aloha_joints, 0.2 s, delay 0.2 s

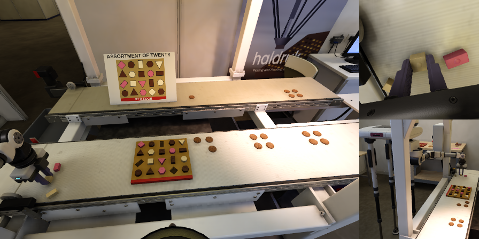R joints -92 85 91 76 95 88 105, 595 493 23, -1 0 -100, 100 2 -1, 23. Torso joints 617. Base. Head -4 42. Camera 253 -6 615, 74 -5 -67, -7 -100 0
[-1.610, 1.480, 1.589, 1.324, 1.653, 1.538, 1.831, 0.21, 0.617, 0.000, 0.000, 0.000, -0.068, 0.739]

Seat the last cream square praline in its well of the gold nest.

[-1.639, 1.519, 1.565, 1.443, 1.622, 1.576, 1.784, 0.18, 0.617, 0.000, 0.000, 0.000, -0.068, 0.741]
